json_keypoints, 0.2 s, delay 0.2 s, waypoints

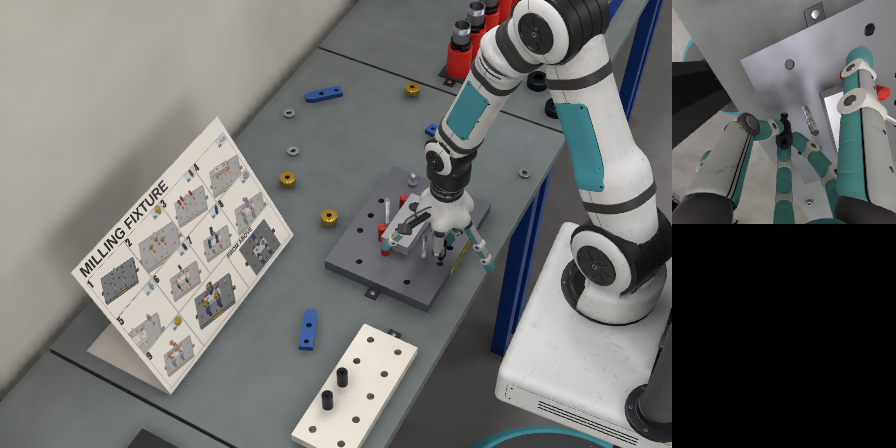R 378 -136 85, 0 0 -100, 17 -98 0, 14, tips 0 -15 145, 100 -32 140, 9 12 146, -9 12 145, -96 -31 142. Base. Camera 25 975 1497, 30 -58 -76, -90 -44 -2
{"arm": {"points": [378.0, -135.6, 205.2, 375.2, -119.3, 85.1, 381.1, -152.6, 85.2], "thumb": [0.0, -14.6, 145.1], "index": [99.9, -32.1, 140.1], "middle": [8.7, 12.5, 145.9], "ring": [-8.8, 12.2, 145.3], "little": [-96.0, -31.4, 142.3]}, "base": [0.0, 0.0, 0.000]}

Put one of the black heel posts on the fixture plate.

{"arm": {"points": [375.4, -136.3, 199.6, 375.8, -126.9, 79.5, 379.3, -146.7, 79.7], "thumb": [0.0, 6.0, 131.4], "index": [100.2, -32.1, 140.1], "middle": [-3.3, -4.5, 132.9], "ring": [2.1, -2.6, 134.4], "little": [-95.7, -31.3, 142.5]}, "base": [0.1, 0.8, 0.000]}
